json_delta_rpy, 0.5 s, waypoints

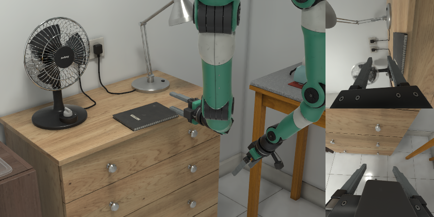R 210 -200 637, 57 0 -82, -2 -100 -2, 80. L 417 -33 894, 100 -1 0, 0 0 -100, 45. Camera -823 1084 1613, 69 -60 -41, -66 -75 -1

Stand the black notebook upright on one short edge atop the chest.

{"right": {"position": {"x": -0.3, "y": 0.0, "z": -54.2}, "rotation": {"roll": 0.1, "pitch": 0.9, "yaw": 0.0}}, "left": {"position": {"x": -0.1, "y": 0.1, "z": -53.9}}}
